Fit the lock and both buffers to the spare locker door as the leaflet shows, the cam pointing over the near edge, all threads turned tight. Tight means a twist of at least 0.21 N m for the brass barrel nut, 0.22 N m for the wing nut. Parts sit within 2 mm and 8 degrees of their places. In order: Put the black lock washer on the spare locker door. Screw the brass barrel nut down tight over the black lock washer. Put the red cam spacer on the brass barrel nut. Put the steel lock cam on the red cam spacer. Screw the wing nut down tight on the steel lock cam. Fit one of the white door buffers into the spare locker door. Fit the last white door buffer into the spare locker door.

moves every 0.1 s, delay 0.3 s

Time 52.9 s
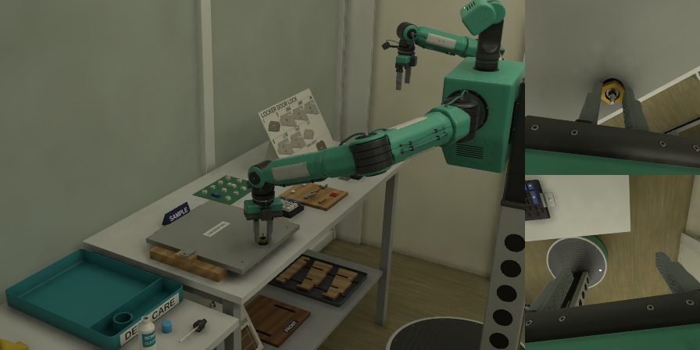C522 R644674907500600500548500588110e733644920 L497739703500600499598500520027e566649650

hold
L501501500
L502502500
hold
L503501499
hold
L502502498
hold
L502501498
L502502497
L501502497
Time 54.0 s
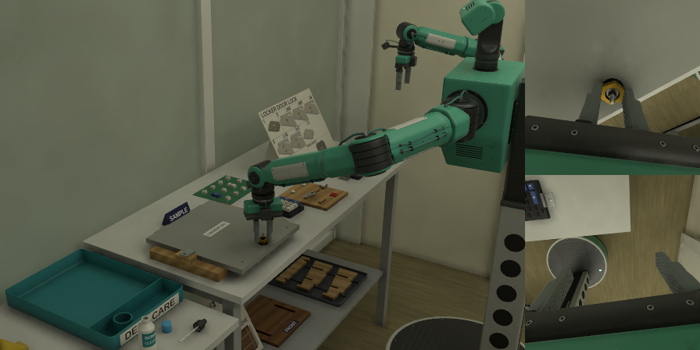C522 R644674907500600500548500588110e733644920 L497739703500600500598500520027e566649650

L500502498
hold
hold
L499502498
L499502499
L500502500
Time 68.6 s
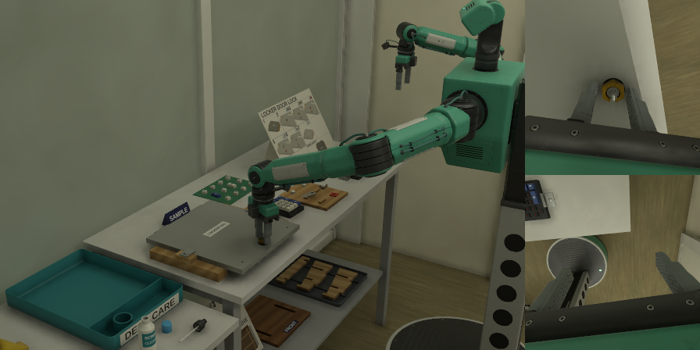C522 R644674907500600500548500588110e733644920 L497739703500600500557500418039e567649649

L501498500500461500500
L501499500500472500500
L501499500500481501481
L501499500500490501500
hold
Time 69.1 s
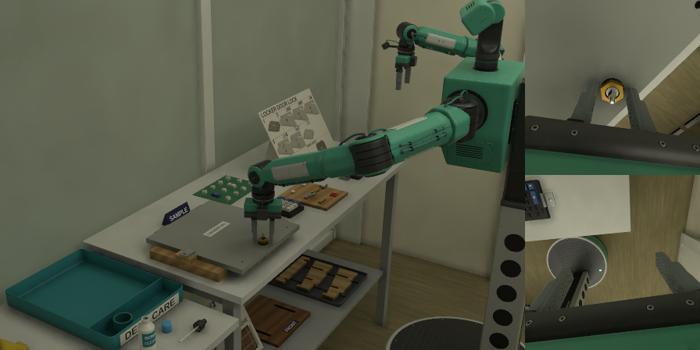C522 R644674907500600500548500588110e733644920 L497739703500600499600500501039e566649649

hold
L502500499500518500500
L502500499500535499490
L502500499500547499500
L502500499500553500500e499498501
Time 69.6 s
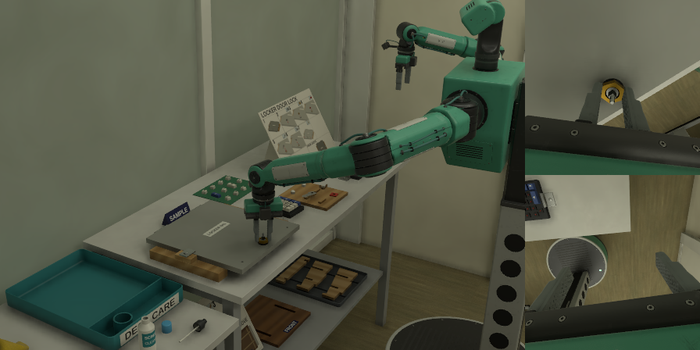C522 R644674907500600500548500588110e733644920 L497739703499600499599501511027e567649649

L501500499500555500500
L501500499500555500500
L501500499499555500500
L501500499499556500500
L501500499500556500500e499499501
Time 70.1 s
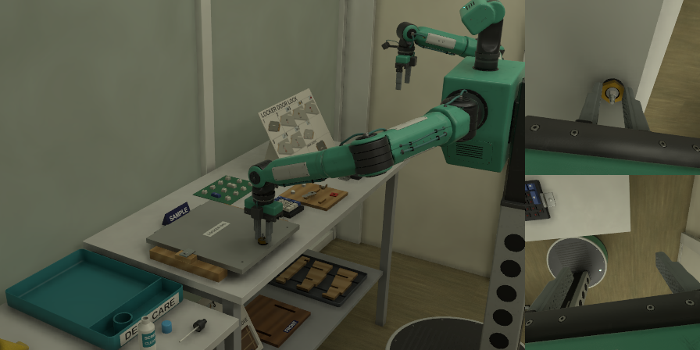C522 R644674907500600500548500588110e733643920 L497739703500600500576500435027e567649649

L501500499500556500500
L501500499499555500500
L501500499499556500500
L501500500499556500500e498499502
L501500500499556500500
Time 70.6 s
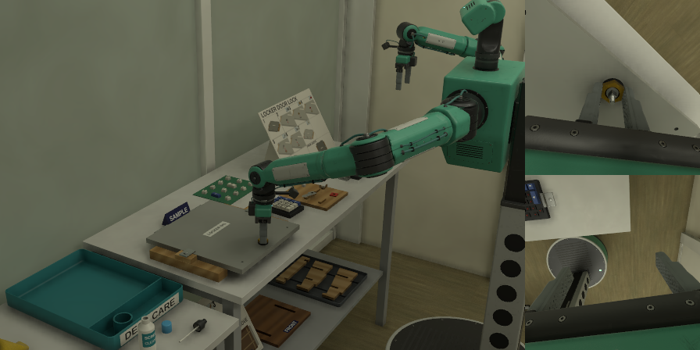C522 R644674907500600500548500588110e733643920 L498739703500600500483500401027e567649649

L501500500499555500500
L501500500500556500500
L501500500500556500500e498499502
L501500500499556500500
L501500500499556500500
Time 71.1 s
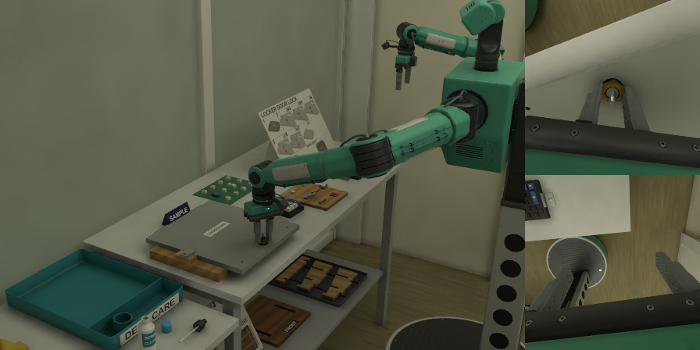C522 R644674907500600500548500588110e733644920 L497739703500600500404500474027e567650649

L501500501500556500500
L501500501500555500500
L501500501500555500500e498498502
L502500500499556500500
L502500500499555500500
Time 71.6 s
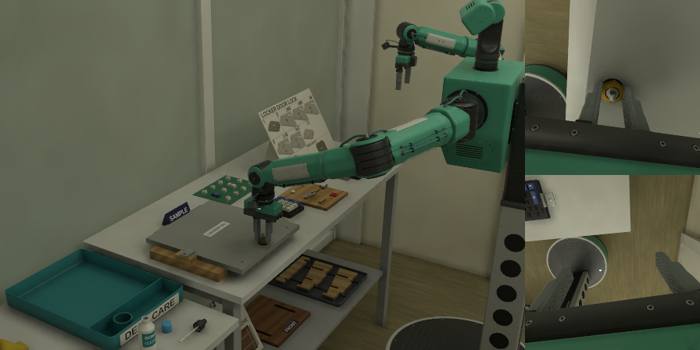C522 R644674907500600500548500588110e733644920 L497739703499600500422500562027e567650649

L502500500499548499500
L502500500499539499500
L502500500500529500500
L502500500500519500512
L502500500500510500500
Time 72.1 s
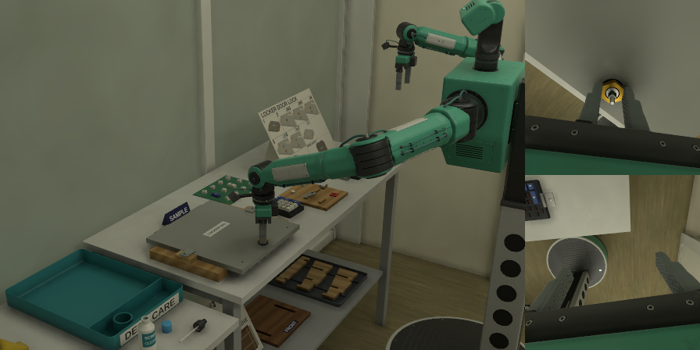C522 R644674907500600500548500588110e733644920 L497739703499600500515500599027e567650649

hold
hold
L500499500500497500500
L501499500500484500500e498497502
L501499499500468500500
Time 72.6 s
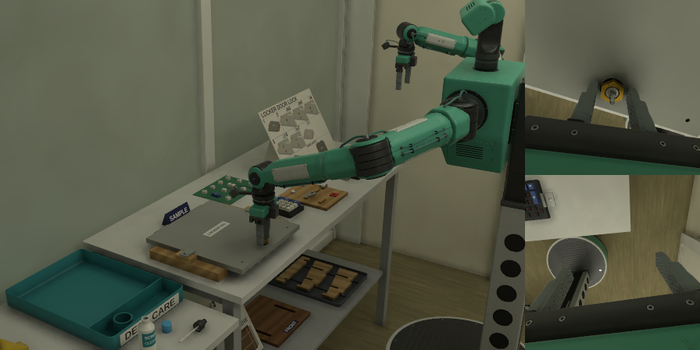C522 R644674907500600500548500588110e733644920 L497739703500600500539500592039e567650649

L501498499500457500500
L501499500500451500500
L501499500500448500500
L501499500500447500500e498498502
L501499500500447500500
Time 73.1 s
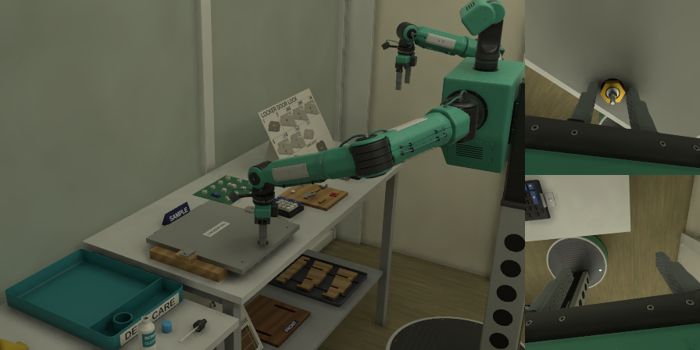C522 R644674907500600500548500588110e733644920 L497739703500600500499500600039e567650649

L501499500500447501500
L502499499500447501500
L501499499501447500500
L501499500501448500500e498498502
L501499500500447500500
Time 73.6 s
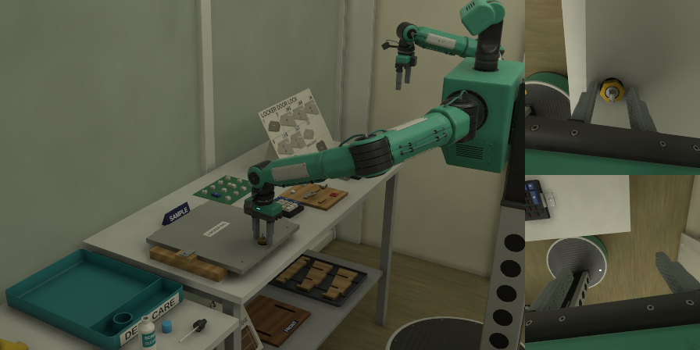C522 R644674907500600500548500588110e733644920 L497739703500600499411500546039e567650649

L501499500500447500500
L501499500500447500500
L501499500500447501500
L501499499500448501500e497497502
L501499499500448500500
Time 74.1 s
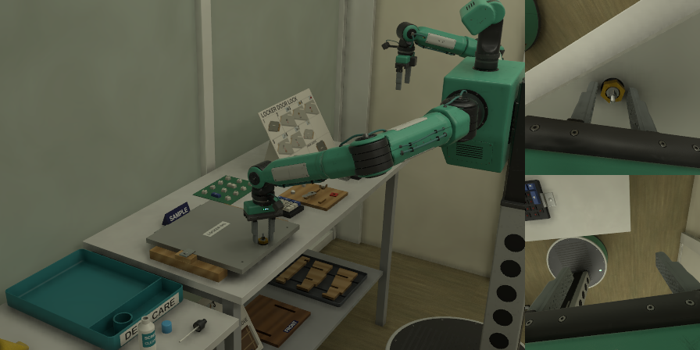C522 R644674907500600500548500588110e733644920 L497739703500600500412500452039e567650649

L501498500500447500500
L501499500500447500500
L501499500500449500500
L501499500500455500500
L501499500500462501500
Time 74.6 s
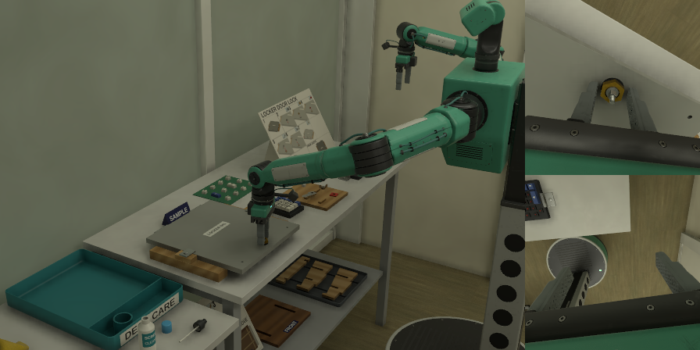C522 R644674907500600500548500588110e733644920 L497739703500600499491499400039e566650649

L501499500500473501500e498498502
L501499500500482500481
L501499500500491500500
hold
hold
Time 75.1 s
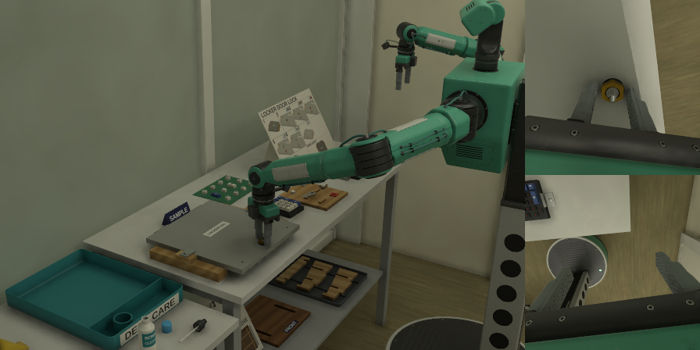C522 R644674907500600500548500588110e733644920 L497739703500600499554500416039e567650649

L501500500500516500500
L501500500500531500500
L501500500500542500490
L501500500500547500500
L501500500500549500500e498500502
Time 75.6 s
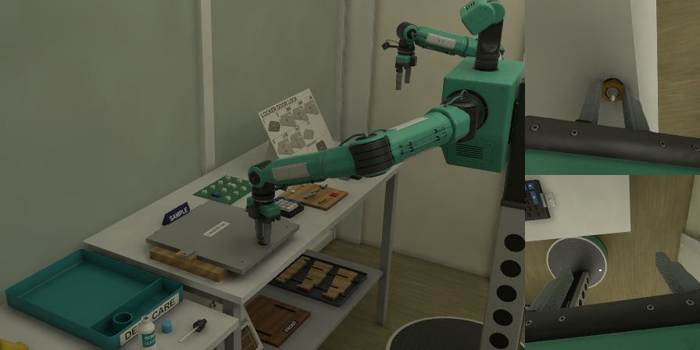C522 R644674907500600500548500588110e733644920 L497739703500600499548500412027e566650649

L501500500500550500500
L501500500500550500500
L501500500500550500500
L501500500499550500500e498498502
L501500500499550500500
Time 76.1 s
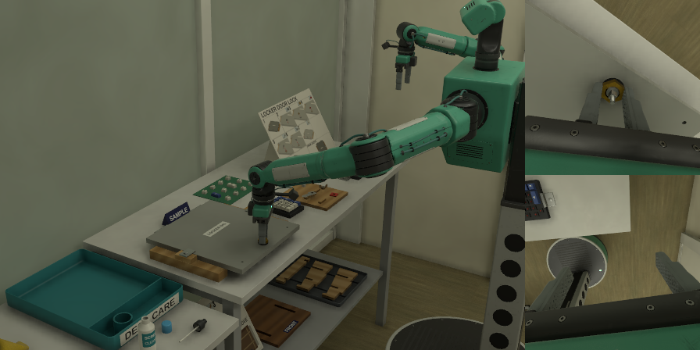C522 R644674907500600500548500588110e733643920 L497739703499600500463500407027e567650649

L501500501499549500500
L501500501500548500500
L501500501500538500500
L502500501500527500500
L502500501500523500500
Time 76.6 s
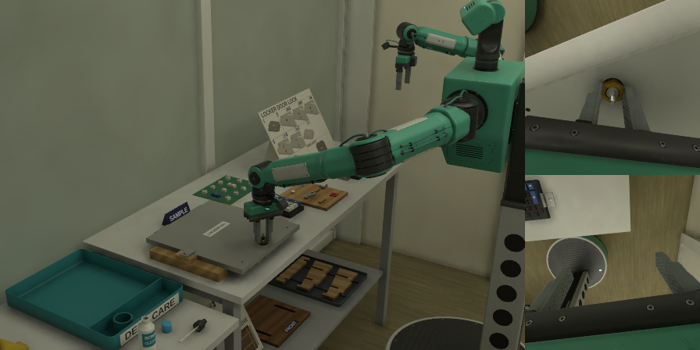C522 R644674907500600500548500588110e733644920 L497739703499600500407499464027e567650649

L502500501500522500500
L502500501500521500500e498498502
L502500501500521500500
L502500501500521500500
L502500501500521500500
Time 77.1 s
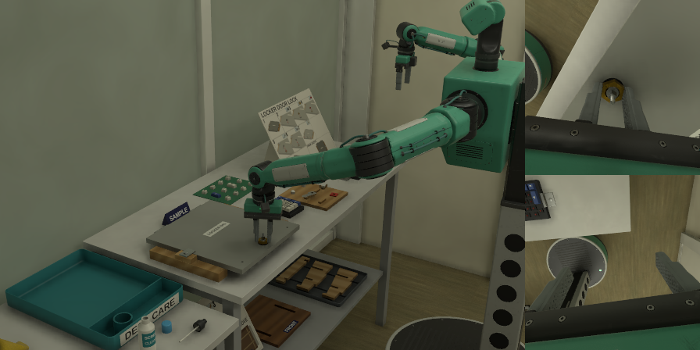C522 R644674907500600500548500588110e733644920 L497739703499600500403499522027e567650649

L502500501500521500500
L502500501500521500500
L502500501500521500500
L502500500500521500500
L501499500500500500500
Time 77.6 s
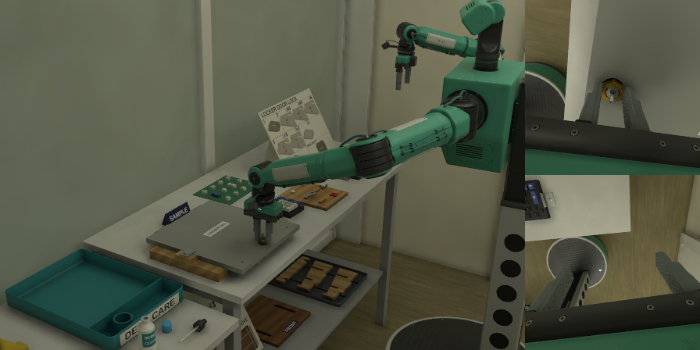C522 R644674907500600500548500588110e733644920 L497739703499600500419500558027e567650649

hold
hold
hold
hold
hold
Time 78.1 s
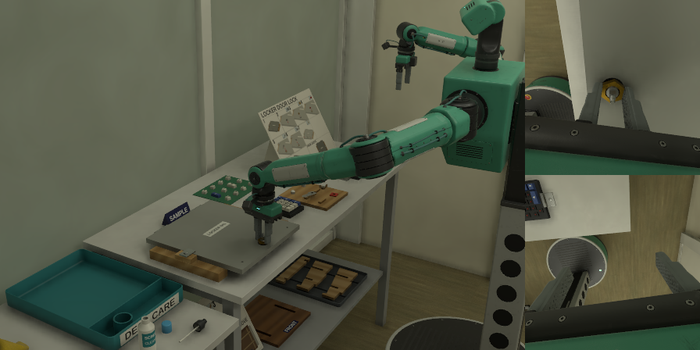C522 R644674907500600500548500588110e733644920 L497739703500600500426500568027e567650649

L501499500500501500500
L501499500500503500500
hold
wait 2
L501499500500502500512
hold
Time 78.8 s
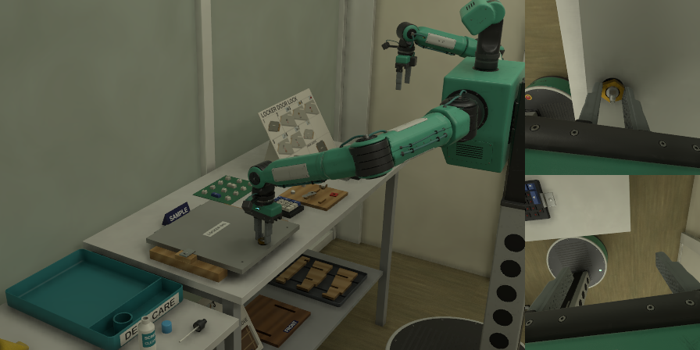C522 R644674907500600500548500588110e733644920 L497739703500600500427500569027e567650649

hold
hold
L501495500
L501488500
L503478503500498501500
L508468509500497500500
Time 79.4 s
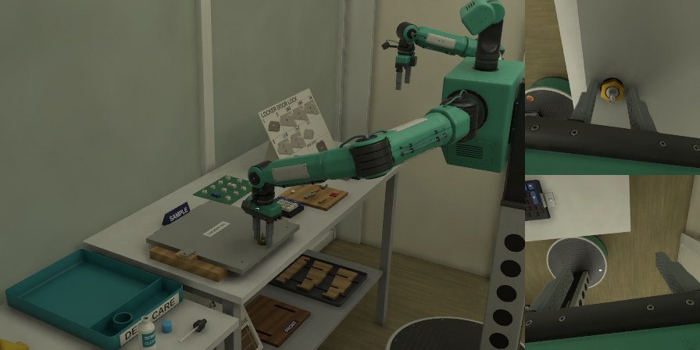C522 R644674907500600500548500588110e733644920 L497739703500600500428500570039e567650649

L515469522500496500500
L524479539500496500500
L530490550500496500500e489496511
L533498554500496500500e484496516
L534502554500496499500e483498520
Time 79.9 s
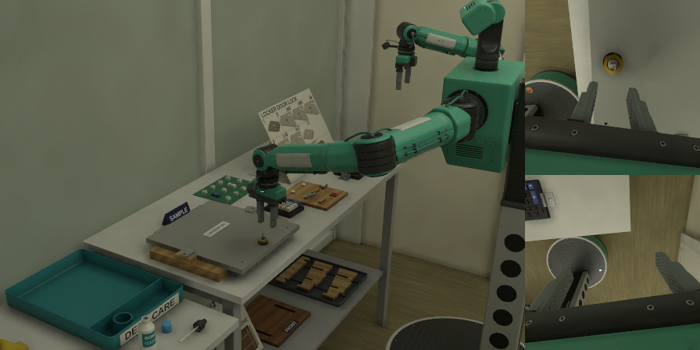C522 R644674907500600500548500588110e733644920 L502727710499600500425500566039e568648647

L534502554501496499500e481501524
L534502554501496500500e480501527
L533502554500496500500
L533502553500496500500
L533503553501496500500
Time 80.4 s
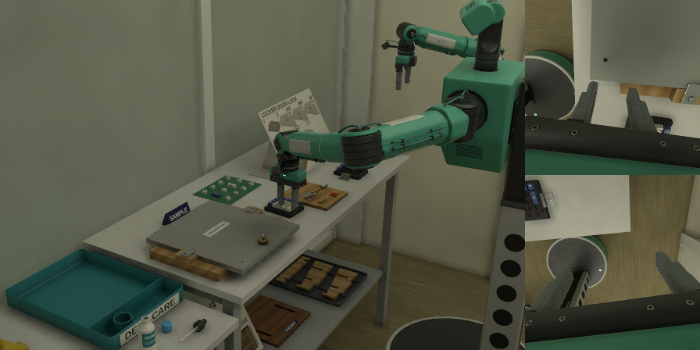C522 R644674907500600500548500588110e733644920 L522726741499600500420500560039e559647659

L533503553501495500500e479503541
L533502554501495500500e479502548
L533502554500496500500e481504549
L533502553500496499500e483505552
Re498501501 L533502553501496499500e486505554
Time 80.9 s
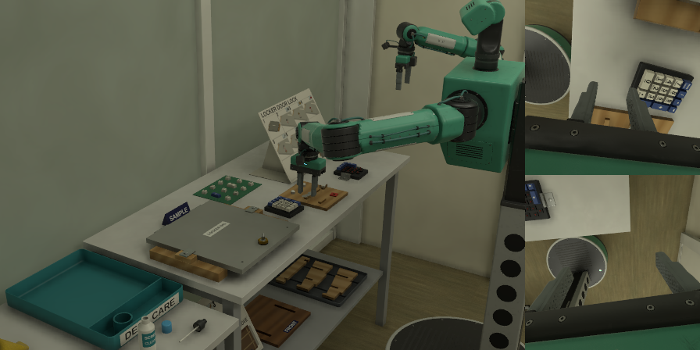C522 R644674907500600500548500588110e733644920 L540728770499600500415499553039e548648680

L533502553501496500500
L531502550501496500500
L529506544500497500500
L522508534500498500500
L514513521501498500500
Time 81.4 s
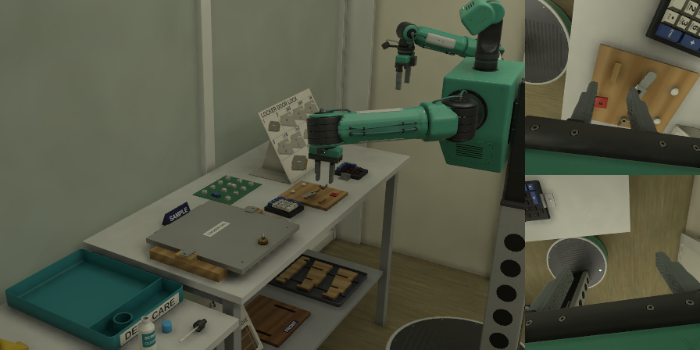C522 R644674908500600500548500588110e733643920 L558730799500600500411500546039e542651709

L507515509
L502512502
L501508499
L500505499
L500502499
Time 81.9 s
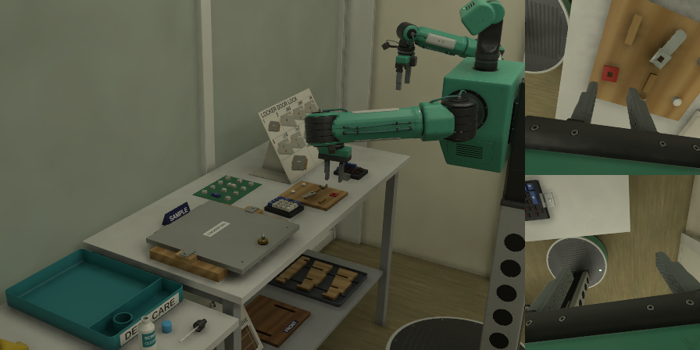C522 R644674908500600500548500588110e733644920 L565736810500600500410500544039e543657722

hold
hold
hold
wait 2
L500500498
hold
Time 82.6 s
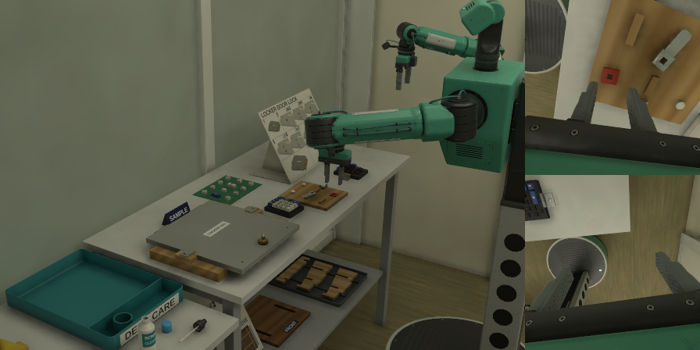C522 R644674908500600500548500588110e733644920 L565738810500600500410500544039e543657722

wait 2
L501506497
L502514496500501500500
L503519496e501507502
L502519497500501500500
L501516498
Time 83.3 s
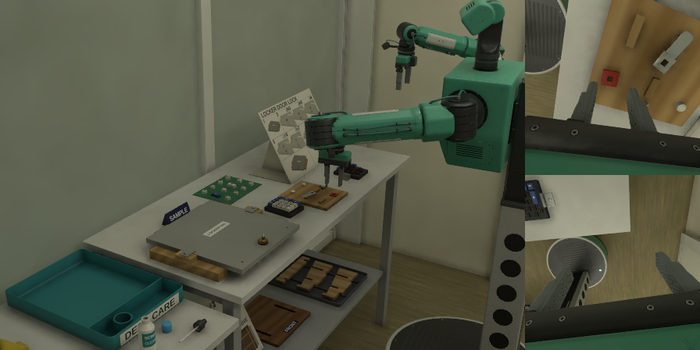C522 R644674908500600500548500588110e733644920 L565741809500600500410500544039e543659721

L501512498
L501507499
L500503499
hold
hold
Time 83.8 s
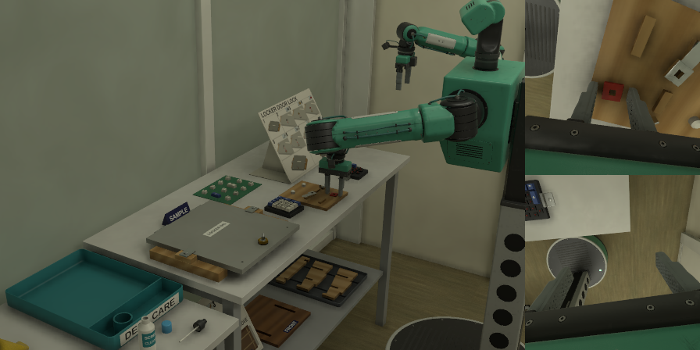C522 R644674908500600500548500588110e734643919 L566749808500600500411500545039e544663723

L501499499500500500481
hold
hold
hold
L500498499
L500493499500500500494
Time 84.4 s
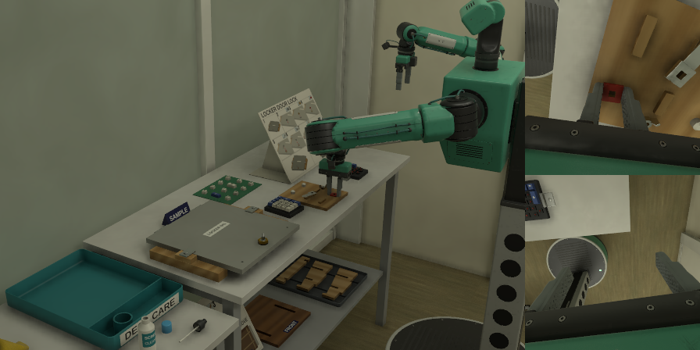C522 R644674908500600500548500588110e734643919 L566749808500600500411500545025e544663723

L500487499
L501482498
L501481498
L501484499
L500489499
L500493499
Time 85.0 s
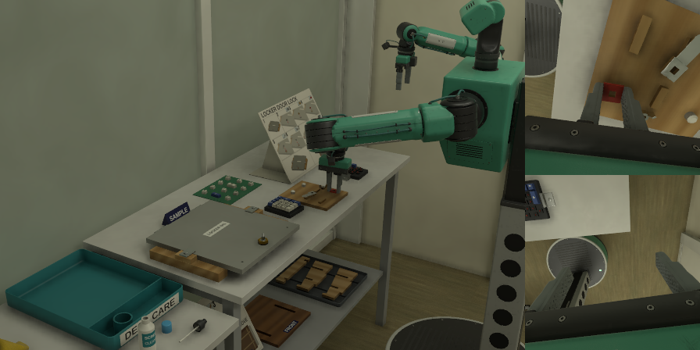C522 R644674908500600500548500588110e733643919 L566745808500600500411500545025e543660722

L501495499
hold
hold
hold
L500492498
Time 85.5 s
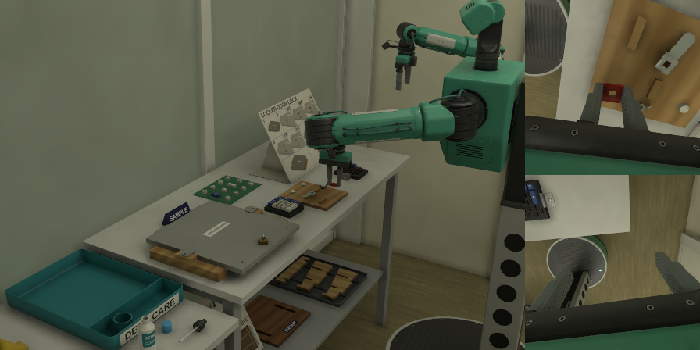C522 R644674908500600500548500588110e733643919 L566739808500600500411500545025e543658721

L498484495
L492477485
L484476472500501500500
L476482457
L469491447500502500500e505490445
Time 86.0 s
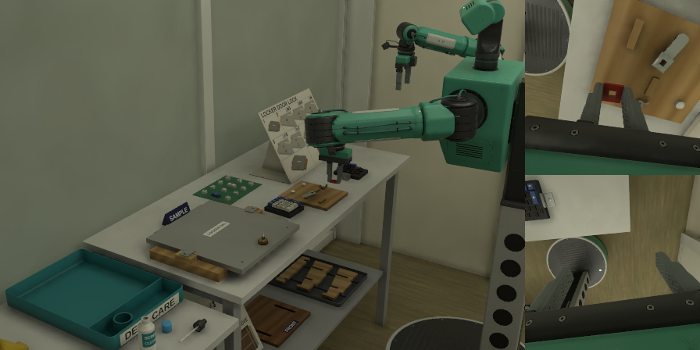C522 R644674908500600500548500588110e733643919 L564734806500600500411500545025e542654718

L466496442e509492441
L466496442500502500500e513494443
Re497502501 L466497443e515495448
L466496443500502500500e518494450
L467497443e520497453
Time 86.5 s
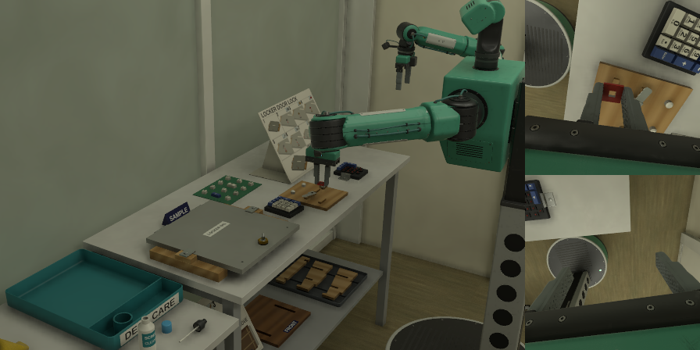C522 R644674907500600500548500588110e734643919 L549728783500600500412500548025e544650695

L466495443500501501500e521496458
L466497442499502501500
L466496443499502500500
L466496444500502500500
L466496444
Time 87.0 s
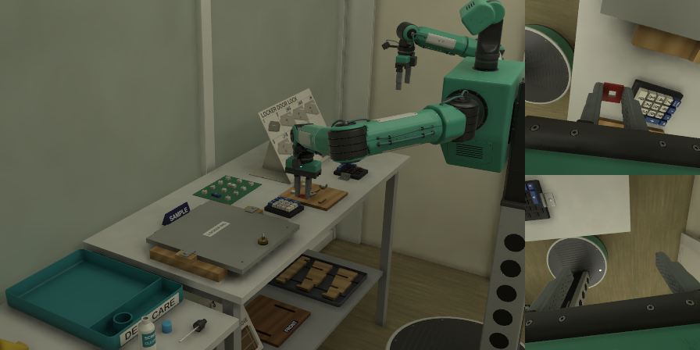C522 R644674907500600500548500588110e733643920 L528727750500600500414500551025e556647663

L467496443500501500500
L467496444499502500500e513497483
L469497447499502501500e511497488
L472497453e508499492
L479499463500501500500
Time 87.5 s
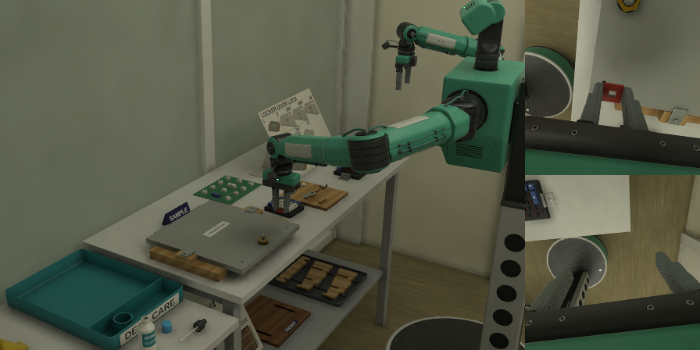C522 R644674907500600500548500588110e733643920 L508725720501600501415500553025e567647649

L486502475500501500500
L492506486
L497507494
L500506498
L501504500
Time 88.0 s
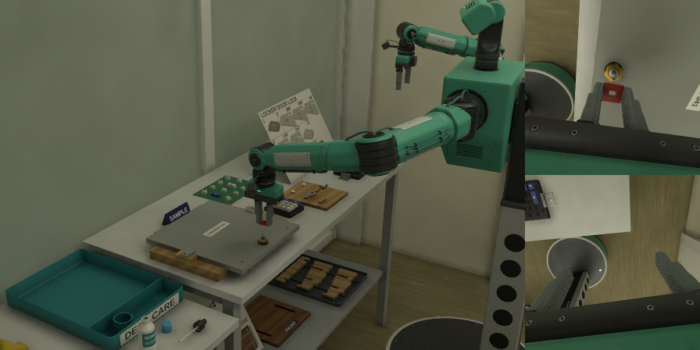C522 R644674907500600500548500588110e733643920 L497726703500600501416500555025e569647646

hold
hold
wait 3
L502499501
hold
hold
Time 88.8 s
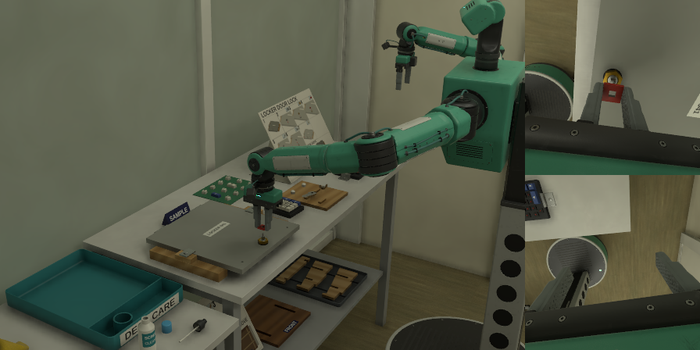C522 R644674907500600500548500588110e733643920 L497728702500600500416500555025e569648647

hold
L501500500
L501502500
L501504500
L500504500
L500504500
L501504500
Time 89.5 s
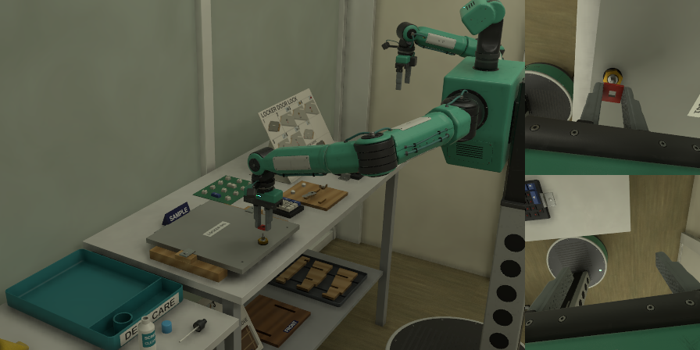C522 R644674907500600500548500588110e733643920 L497729703500600500416500555025e569648647

L501505500
L501505500
L501504500
L501504500
L501504500
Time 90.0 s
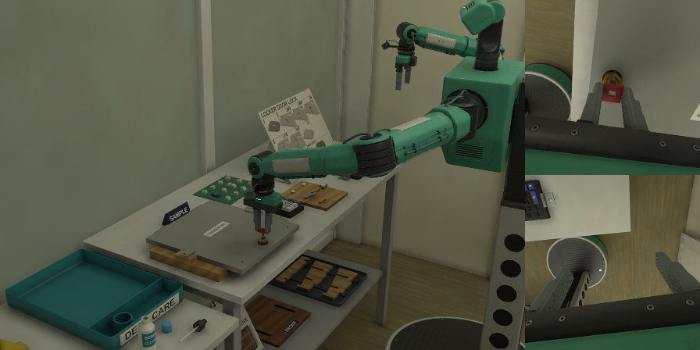C522 R644674907500600500548500588110e733643920 L497732703500600500416500555025e568649647

L501504500
L501504500
L501505500
L501505499
L501504499
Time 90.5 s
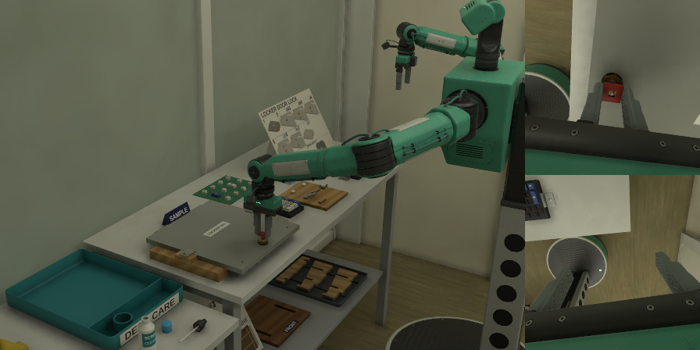C522 R644674907500600500548500588110e733643920 L497735703500600500416500555025e568650648

L501505499
L501505500
hold
hold
hold
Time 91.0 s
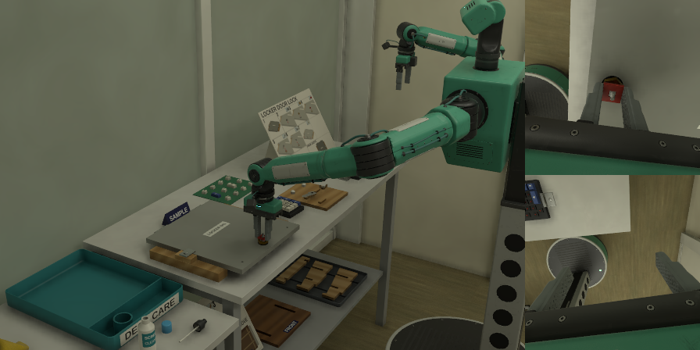C522 R644674907500600500548500588110e733643920 L497737703500600500416500555025e567650648

hold
L501500500
L501501500
L502502500
L501499500
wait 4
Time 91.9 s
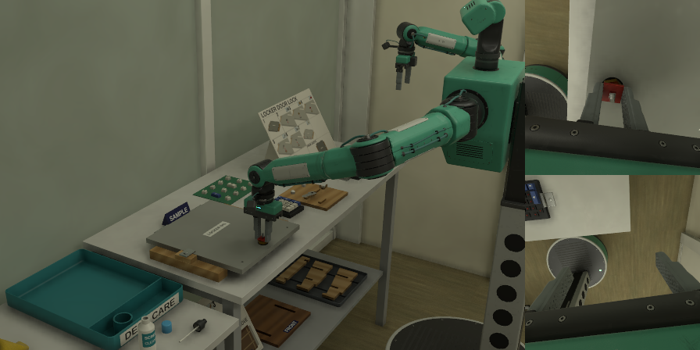C522 R644674907500600500548500588110e733643920 L497738703500600500416500555025e567650649

hold
L502499500500500500510
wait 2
L501499499
L501498499
L501493500
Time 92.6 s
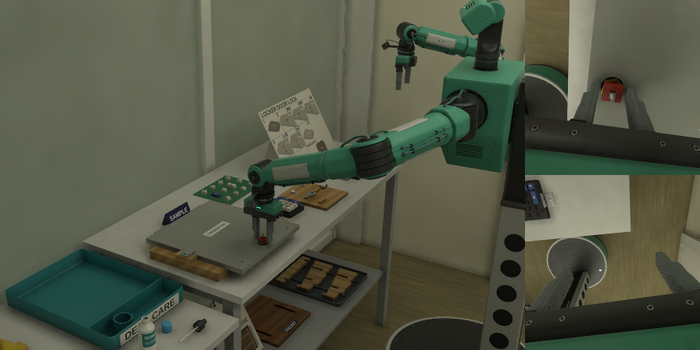C522 R644674907500600500548500588110e733643920 L497738703500600500416500555035e567650649

L501485501
L504473507500501500500
L508465516
L515472532500503500500
L522484548500504500500
L525494557500505500500e483496518
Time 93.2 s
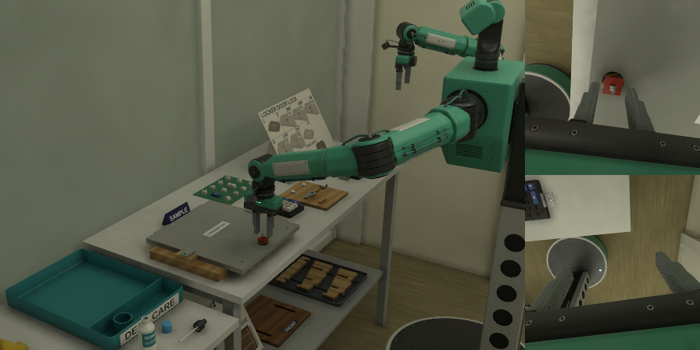C522 R644674907500600500548500588110e733643920 L498732704500600500417500555035e568649647

L526500558500505500500
L526502558500505500500
L527502558500505500500
L526502558500505500500
L526502558501505500500e477501538
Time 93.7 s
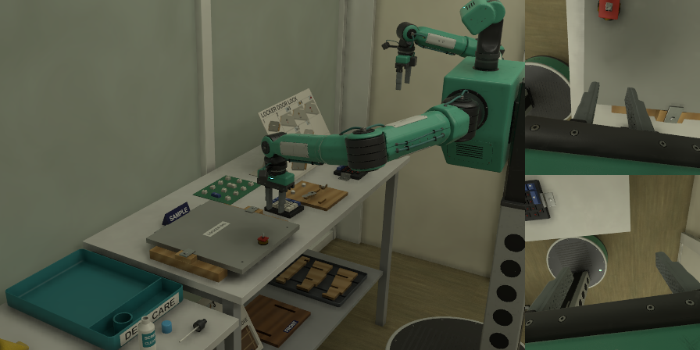C522 R644674907500600500548500588110e733643920 L511725731500600500422500562035e560647657

L526502558501505500500e478501541
L526502557500504500500e479502544
L527502557500505500500e480502549
L526502558500505500500
L526502558501505500500
